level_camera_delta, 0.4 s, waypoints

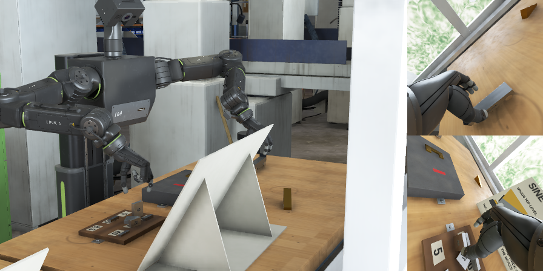R -174 438 1499, 3 99 -10, 99 -2 11, 32, tips 13 8 105, 12 68 106, 5 37 62, -8 34 55, -18 33 50. L 186 458 2028, 0 100 0, -92 0 39, 44, tips 12 -11 104, 18 -67 106, 3 -68 105, -10 -68 102, -23 -69 92. Base. Camera 525, 0 19 98, 100 1 0

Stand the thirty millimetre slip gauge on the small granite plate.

R488512468475514500496t500502500i500497500m500500500l500500500 L500500500t500501500i500500500m500500500r500500500
